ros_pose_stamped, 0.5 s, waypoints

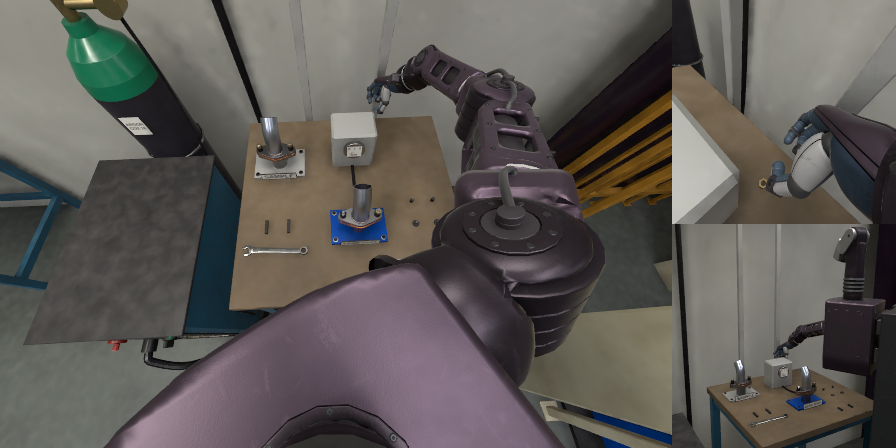R 565 -451 94, 3 40 -92, 98 -17 -4, 14, tips 14 20 91, 14 58 91, 5 37 63, -8 34 56, -18 32 50. Base. Head -32 66. Camera 102 -35 626, 35 -21 -91, -53 -85 0
pose: {position: {x: 0.5647, y: -0.4507, z: 0.0943}, orientation: {x: -0.751, y: -0.628, z: -0.141, w: 0.146}}
gripper: {position: 0.0141}
thumb: {thumb_x: 0.0137, thumb_y: 0.0205, thumb_z: 0.0908}
index: {index_x: 0.0144, index_y: 0.0578, index_z: 0.0913}
middle: {middle_x: 0.0052, middle_y: 0.0366, middle_z: 0.0627}
ring: {ring_x: -0.0083, ring_y: 0.0338, ring_z: 0.0559}
little: {little_x: -0.0183, little_y: 0.0322, little_z: 0.0503}
base: {forward: 0.0000, left: 0.0000, turn_left: 0.000}
head: {pan: -0.560, tilt: 1.151}

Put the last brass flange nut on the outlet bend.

pose: {position: {x: 0.5631, y: -0.4488, z: 0.0305}, orientation: {x: -0.750, y: -0.629, z: -0.146, w: 0.143}}
gripper: {position: 0.0142}
thumb: {thumb_x: 0.0138, thumb_y: 0.0204, thumb_z: 0.0908}
middle: {middle_x: 0.0052, middle_y: 0.0359, middle_z: 0.0623}
ring: {ring_x: -0.0084, ring_y: 0.0337, ring_z: 0.0563}
little: {little_x: -0.0181, little_y: 0.0322, little_z: 0.0502}
base: {forward: 0.0002, left: -0.0001, turn_left: 0.000}
head: {pan: -0.558, tilt: 1.150}
